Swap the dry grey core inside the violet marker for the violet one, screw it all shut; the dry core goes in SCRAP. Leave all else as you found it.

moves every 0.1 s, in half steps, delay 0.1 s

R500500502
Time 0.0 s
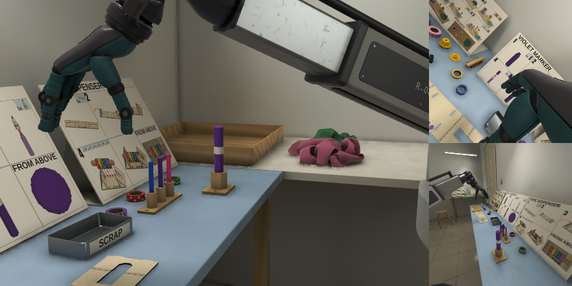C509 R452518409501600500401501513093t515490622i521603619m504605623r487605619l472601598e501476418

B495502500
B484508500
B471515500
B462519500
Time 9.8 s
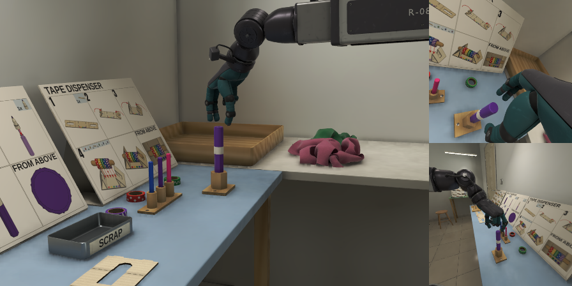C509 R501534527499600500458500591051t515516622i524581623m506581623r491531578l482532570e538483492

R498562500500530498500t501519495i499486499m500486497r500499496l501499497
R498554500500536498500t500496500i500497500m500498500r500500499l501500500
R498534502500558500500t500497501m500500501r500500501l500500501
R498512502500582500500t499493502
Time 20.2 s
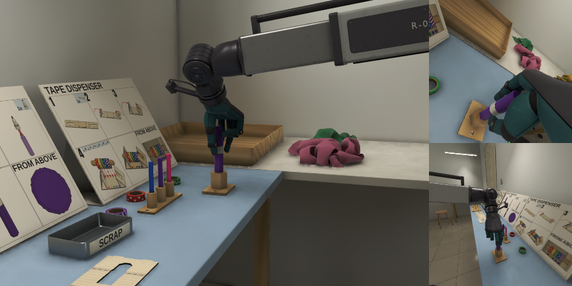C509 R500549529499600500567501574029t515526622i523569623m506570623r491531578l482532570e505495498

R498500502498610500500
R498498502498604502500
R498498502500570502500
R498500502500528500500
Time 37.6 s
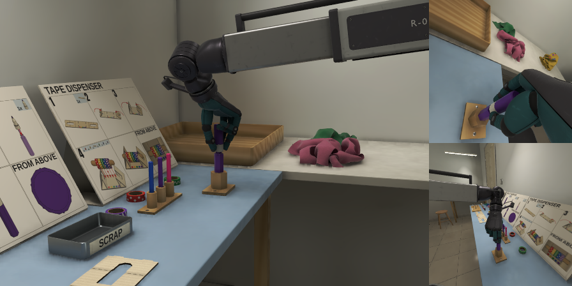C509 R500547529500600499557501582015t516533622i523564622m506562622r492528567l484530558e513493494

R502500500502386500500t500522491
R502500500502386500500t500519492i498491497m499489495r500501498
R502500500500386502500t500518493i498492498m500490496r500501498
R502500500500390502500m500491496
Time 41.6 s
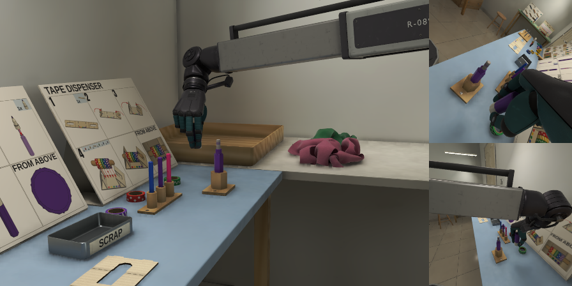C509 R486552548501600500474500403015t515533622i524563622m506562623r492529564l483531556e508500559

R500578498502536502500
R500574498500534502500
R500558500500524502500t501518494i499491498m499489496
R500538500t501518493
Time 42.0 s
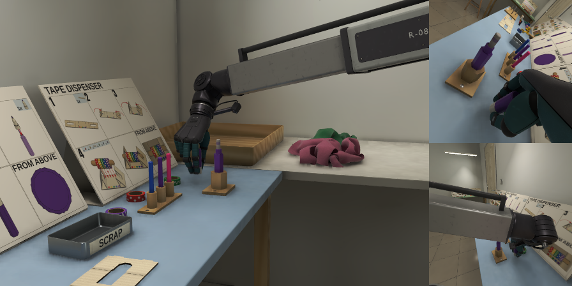C509 R486568548500600500451500413015t515533622i524564622m506562623r492529564l483531556e514513558

R500518498502502500500t501516494i499492498m500490496
Rt500510496i499495498m500493497
R500502498500500500500
Rt500512496m500493497
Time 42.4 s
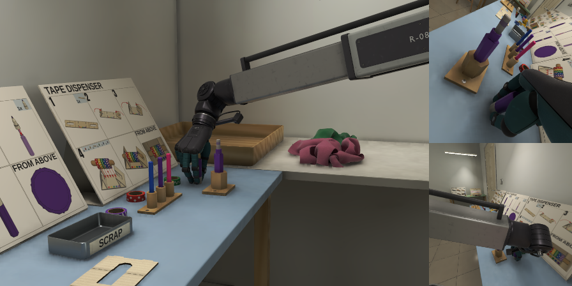C509 R486571548500600500449500414015t515533622i524563622m506562623r492529564l483531556e515515557

Rt501513496i499495499r500500499
Rt500506499i499498500m500497499
Rt500499500i500500501m499500500r499500500l499500500
Ri500501500m500501500r499500500l499500500
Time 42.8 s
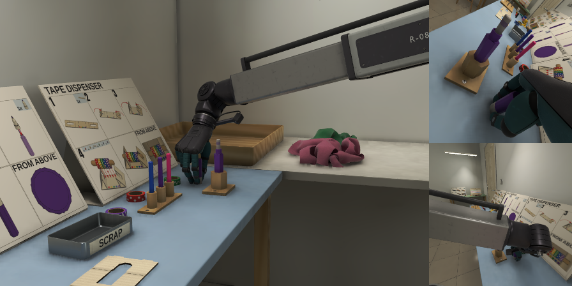C509 R486571548500600500449500414016t515532622i524564623m505563623r492529564l483531556e515515557

Rt500499500r500500499l501500500
Rt500499500i500501500m500501500r501500500l501500500
Rt500498500i500503500m500502500
Rt500493500i500506500m500507500r500500503l500500502
Rt500493500i500506500l500499506
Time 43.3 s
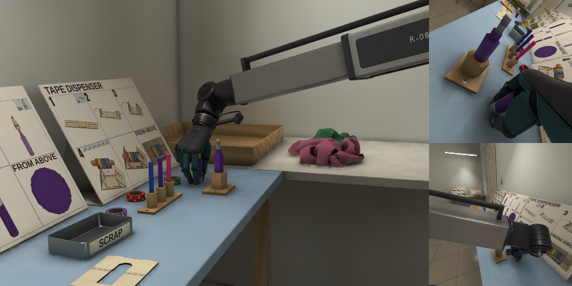C509 R486572548500600500449500414021t515530622i524567623m505565623r492529565l483531556e515515557

Rt500493500r499501509l500499508
Rt500495500m501501500l500500506
R498480500500504500500t500496500i500502500m501502500l500501504
R498452500500508500500t500499500r500502505l500502507
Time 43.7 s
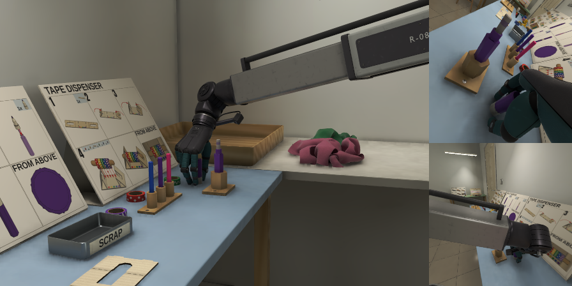C509 R486571548500600500449500414034t515522622i524572623m506570623r491529573l482530564e515514557

R500426500500516500500t500501500i499500500
R500410500500524500500i499501500m500499500l500501505
R500404498500528500500t500505500i500497500m500495500
R502404496500528500500t500505500
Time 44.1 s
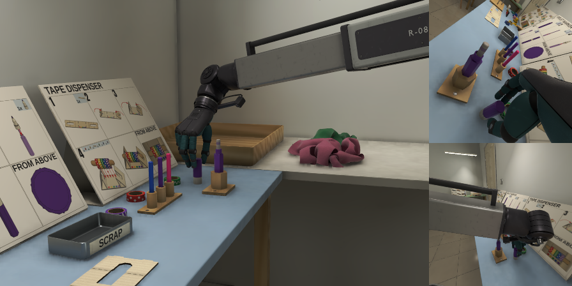C509 R486555548500600500438500422034t515522622i523573623m507571623r492531578l482532570e519498554

R511410485500528500500t500505500
R525420470500530500500i500497500
R541446450500530500500i500497500
R553476433500528500500t500505499i499499500m500497499
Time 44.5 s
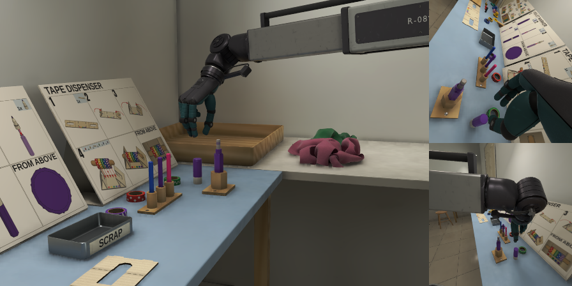C509 R489538545500600500424500435026t515528622i524570623m507567623r492531578l482532570e525486548

R553508435500528500500t500499500i500501500m499500500
R543534446500528500500t500499500i500499500m500501500
R525544466500522500500
R509542487500514500500
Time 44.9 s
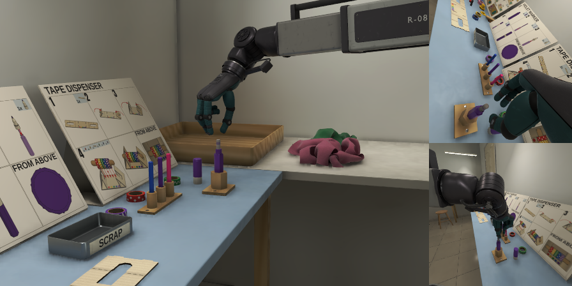C509 R499538532500600501412500453024t515529622i524569623m506566623r492531578l482532570e540486531

R500528500
R498512500498502500500
R498502500
hold
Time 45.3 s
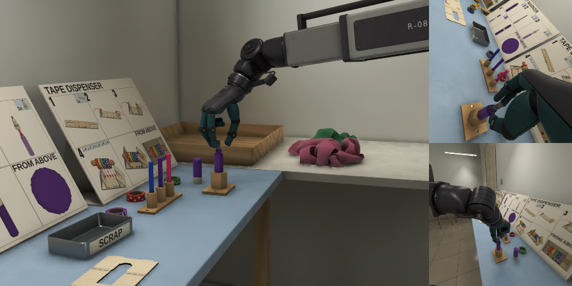C509 R501544530500600500409500459024t515528622i524567623m506567623r492531578l482532570e543491529

Ri500501500m500499500
Rt500504500i500497500m500496500
hold
Rt500504500m500495500
Rt500504500i500496500m500495500
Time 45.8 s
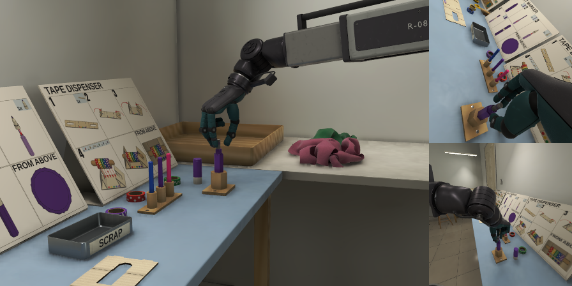C509 R501544530500600500409500459018t515531622i524565623m506564623r492531578l482532570e543491529

Rm500495500
Rt500504500i500496499m500495500
Rt500503500i500496499m500495500
Rt500503500m500495500
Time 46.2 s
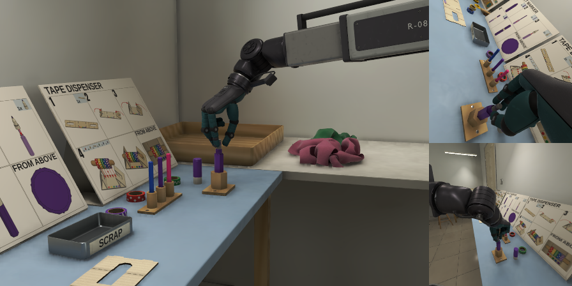C509 R501544530500600500409500459007t515536622i524559622m506557623r492531578l482532570e543491529

Rt500504500i500500501m500495500
Rm500496500
Rt500504500m500501500
Rt499499500i500497499m500502500
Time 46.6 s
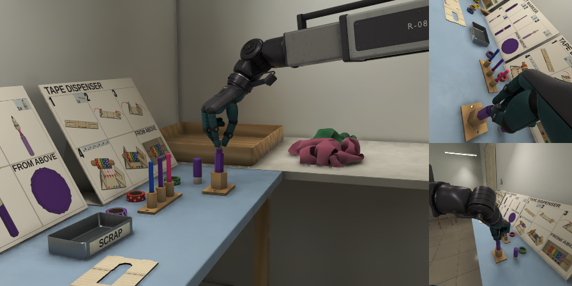C509 R501544530500600500409500459003t516538622i524560622m507553623r492531578l482532570e543491529

Rt499500500i500499500m500499500
Rt500504498i499498499m499494498r500499498l500500499
Rt501507497i499498499r500499496l501500497
R498498500m500497499l501499496
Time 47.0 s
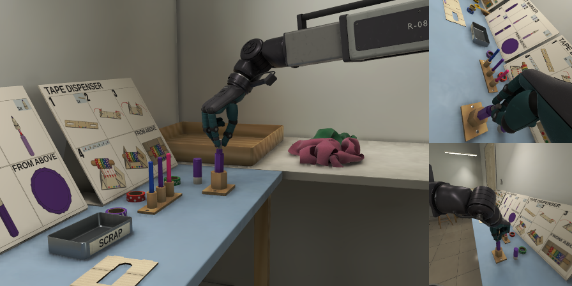C509 R501544530500600500409500459001t515539622i524559622m506551622r492531577l482532569e543491529

R498478500i499496499r500499496l501499496
R498450500t500504499m500501500r500499496l501499496
R500422500r500499496
R498402500m500499500r500499496l501500497
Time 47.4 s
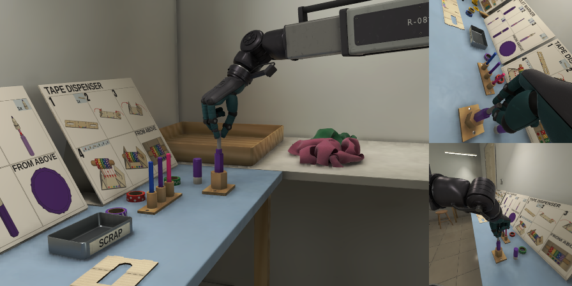C509 R501535530500600500409500459000t514541621i523559622m506550622r492530572l483531563e543482528

R489406487506504499500t501505498i500495499m500499500r500499496
R477420468514510497500t501506498r500499496l501500498
R462454440520514496500r500499496l501500497
R448490419522516496500i499495499m500499499r500499496
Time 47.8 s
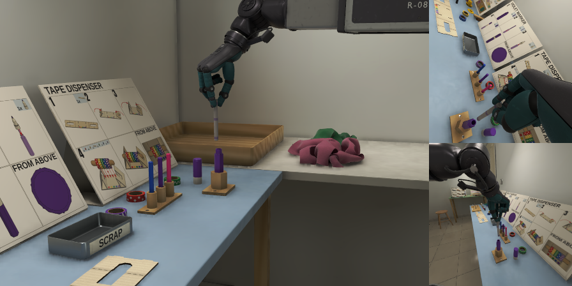C509 R496518524502600509407505465000t514541621i524559622m506550622r492528568l483530560e540468518

R439512408524516496500t502506498i498494498m500498499r500500496l500500498
R439516408526516499500m500497498
R439516408528516499500
R439516408528516501500m500498499r500500497l501501499
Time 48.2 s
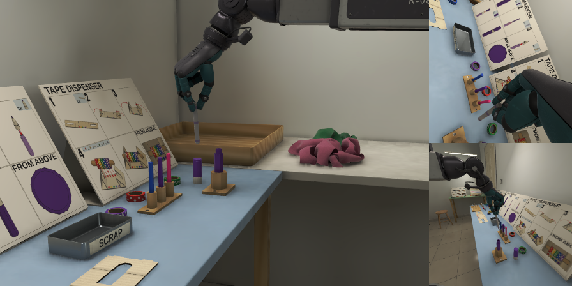C509 R484521505507596527403513478000t515541621i524559622m506549621r492528566l483530558e529469491

R439516406526516501500
R439516406526514501500
R439516408528514503500
R438516410528514505500
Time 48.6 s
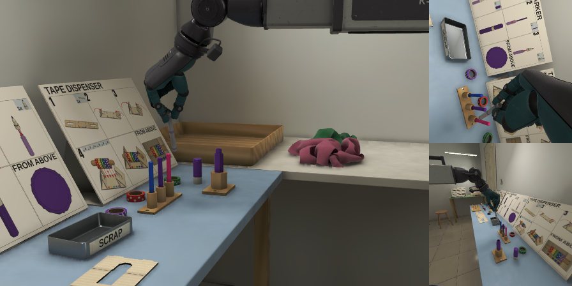C509 R471524486511589545402516493000t515541621i523559622m506548621r492528564l483531556e517473465

R439518408528514505500
R439518408528514505500t501505498i499495499r499501499l500500501
R441516408528514505500
R440518410528514505500t501506498i499494499
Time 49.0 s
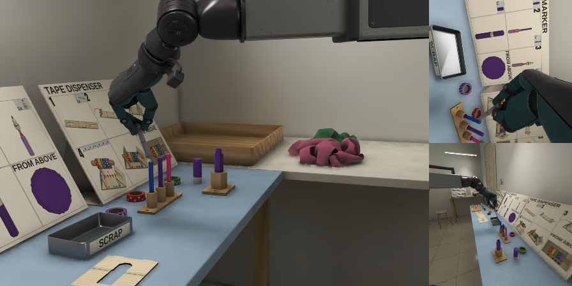C509 R458528466515578561401513507000t515541621i524559622m506548621r492529564l483531556e503481439

R440520412528512505500
R440526412527510507500
R444536416527510507500
R447552421529510507500
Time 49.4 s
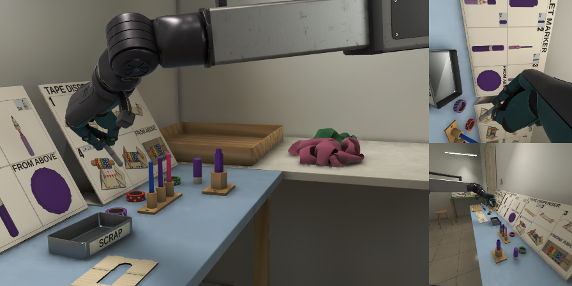C509 R446533448518565574402507518000t515540621i524558622m506548621r492529564l483531557e489492414

R461562442529510507500
R477566466527510509500
R491546487518506506500
R498518498
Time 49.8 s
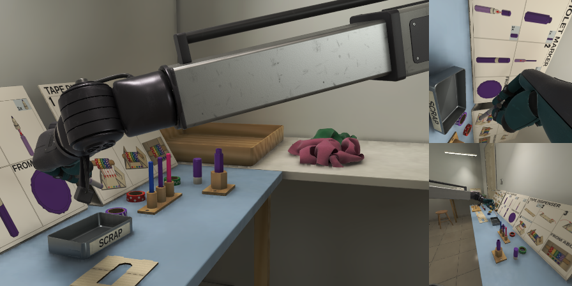C509 R440544440520550584403498525000t515540621i524558622m506548621r492529564l483531557e481510400

Rt500506498i499496499
Rt500504498l501500502
Rr500501500l501500503
Rt501504499r500500501
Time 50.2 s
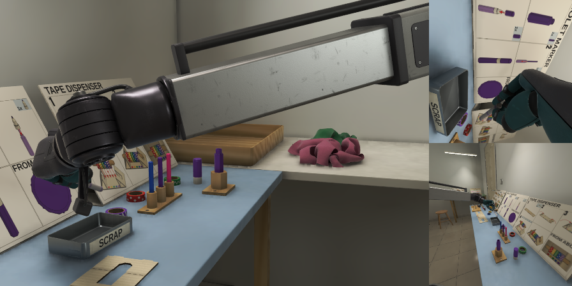C509 R440545440520550584403498525000t514540621i523558622m506548621r492529564l483531557e481511399

R500500504i500497499m500500501r500500501l501500503
R499500506
hold
Rt501506498i499496499m500499499
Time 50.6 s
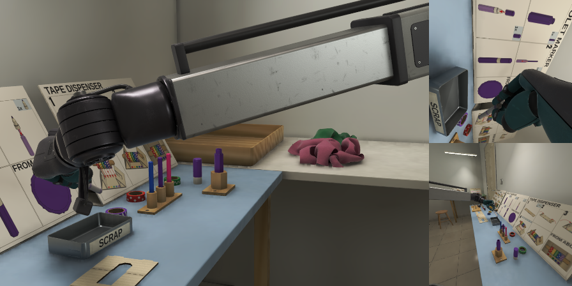C509 R440545440520550584403498525000t514540622i524558622m506548622r492529567l483531559e481511400

hold
hold
R504524504
R509548507
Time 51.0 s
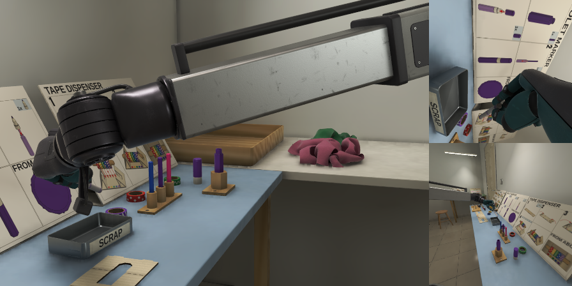C509 R441547440520550584403498525000t515540622i524558622m506548621r492529567l483531559e481512400

R509562507
R506562505500500500500
R502550502
R500534502t500504499i499497499m500499500
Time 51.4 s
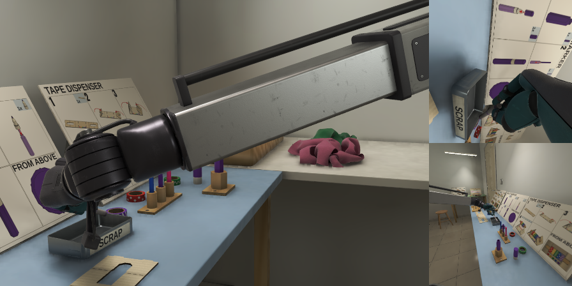C509 R442559441520550584403498525000t515540622i524558622m506548621r492529567l483531559e482523401

R498516502t500501500i500499500r500500499l500500501
Rt500499500i500501500m500501500r500500499l500500499
R500500502r499500500l501500500
Rt500499500i500501500m500502500r499500500l501500500
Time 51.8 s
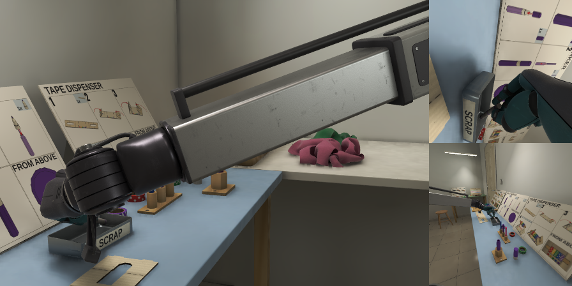C509 R442561441520550584403498525000t515539622i524559622m506548621r492529567l483531558e482525401

Rt500499500i500501500m500502500r500500501l500500501
Rt500497500i500503501m500504501r501500500
Rt500494500i500507501m500512501r500500503l500500503
Rt500491500i500509501m500516501l500500506
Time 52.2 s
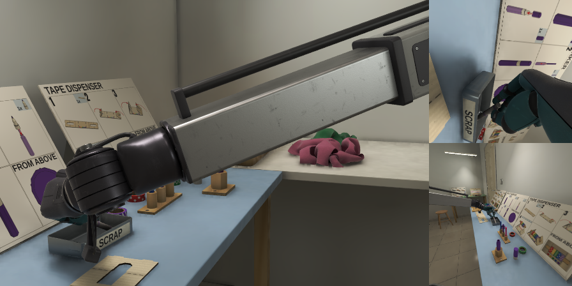C509 R442561441520550584403498525007t515536622i524563623m506553622r492529568l483531560e482525401

Ri500506500m500513501r499500503l500501505
Rt500495500i500502500r500501503l500501507
Ri500499500r500501503l500501506
Ri500499500m500501500r500501503l500501505
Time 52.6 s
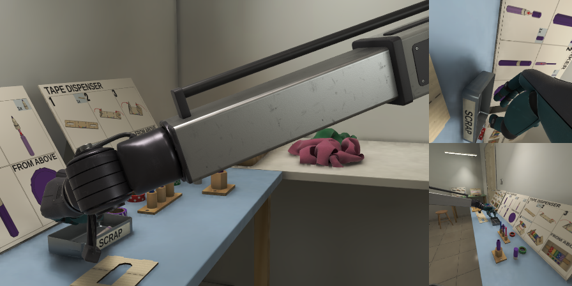C509 R442561441520550584403498525024t515529622i524568623m506566623r492530574l482531567e482525401

Rm500501500r499501503l500501503
R500500500r499501503l500501502
R498496496t500497500i500503500m500504500l500501502
R497490488m500503500r500500501
R496482482
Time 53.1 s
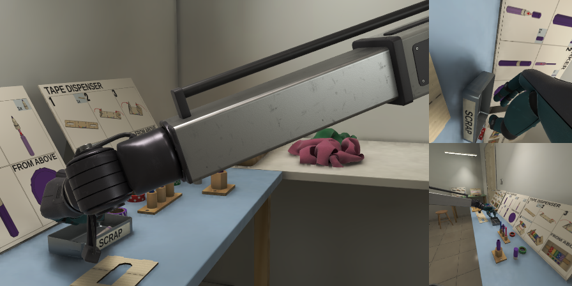C509 R442561440520550584403498525025t515528622i524568623m506568623r491531578l481532570e482525400

R494480477l501500501
R495488485
R498496496
hold
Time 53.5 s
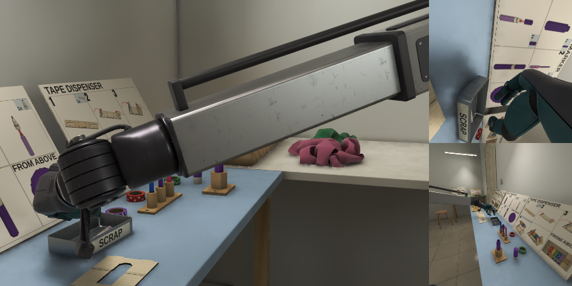C509 R441557436520550584403498525030t515525622i524570623m506570623r491531579l482532571e481522396

hold
R500466504496500500500t500502500i500497500m500498500
R501432508488498499500t501503499i500496499m500499499r500500499
R510414525476496500500t501508498i499494499m500496499r500499497l501500498
R518414546468494499500t500501500i500499500m500500501r500500499l501500500
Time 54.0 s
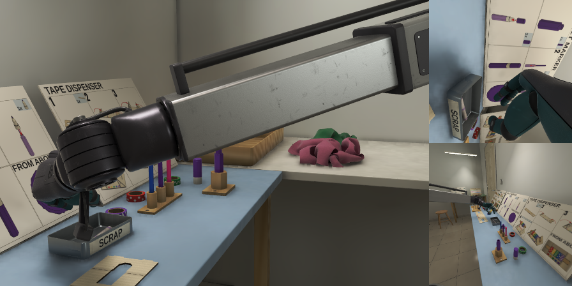C509 R441549437520555581403500524025t515528622i524567623m506568622r491531578l482532570e483508401

R525432571464492501500t500503499i500498500m500498500r500500498l501500500
R532458589464492501500t500506498i500497499m500497499r500499496l501499497
R535478600464492501500t500498501i500501500m500499500r500500501l500500501
R536486602464492501500m500501501r500500501
